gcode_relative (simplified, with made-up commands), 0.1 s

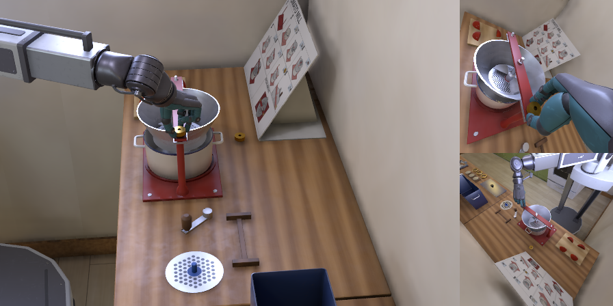R 643 -260 197, 0 0 -100, 77 64 0, 21, tips 15 29 122, 24 64 123, 7 66 123, -8 31 75, -17 31 66. Base. Camera 461 -1678 1142, 17 80 -58, 98 -21 0

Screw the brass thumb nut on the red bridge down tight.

G91 G1 X0.5 Y0.2 Z0.2 A0.1 B0.0 C-9.5 S5.7
M100 (ring) 0.0 -0.4 -1.1
M100 (little) 0.0 -0.8 -1.4
